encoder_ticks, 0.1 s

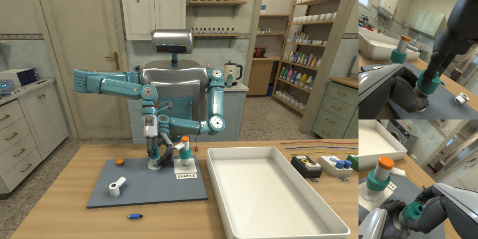R joints 117 38 -105 118 62 -78 92, 525 -134 94, -1 1 -100, 99 -11 -1, 40, tips 14 19 124, 24 74 125, 6 74 125. L joints 57 -5 -83 96 -27 -95 155, 523 -132 43, 70 -61 -37, -65 -76 0, 33, tips 14 -22 124, 21 -70 125, 4 -70 125. Torso joints 231. Camera 1135 -111 518, -89 12 -44, 13 99 0
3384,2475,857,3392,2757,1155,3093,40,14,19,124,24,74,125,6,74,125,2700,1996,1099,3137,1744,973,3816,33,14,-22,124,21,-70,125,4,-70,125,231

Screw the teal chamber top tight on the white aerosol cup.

3372,2367,869,3316,2815,965,3375,25,18,45,117,22,61,122,6,61,121,2700,1996,1098,3134,1743,973,3817,18,14,-48,117,20,-53,120,4,-60,122,231
